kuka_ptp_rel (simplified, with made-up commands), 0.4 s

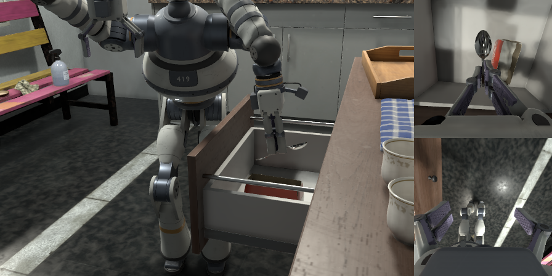R joints 157 29 86 91 122 102 -116, 416 -112 346, 0 1 -100, 0 -100 -1, 120. L joints 165 -19 -27 100 37 -43 -131, 473 293 138, 5 14 -99, 99 -12 3, 5. Torso joints 302. Camera 1493 257 562, -92 -12 -37, -12 99 -3

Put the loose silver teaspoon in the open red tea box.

R: PTP_REL {A1 0.18, A2 9.28, A3 -0.89, A4 1.68, A5 -2.48, A6 3.17, A7 -7.17}
L: PTP_REL {A1 -4.53, A2 1.21, A3 3.71, A4 -14.06, A5 -17.33, A6 -1.62, A7 11.78}
L: GRIP(0.0)
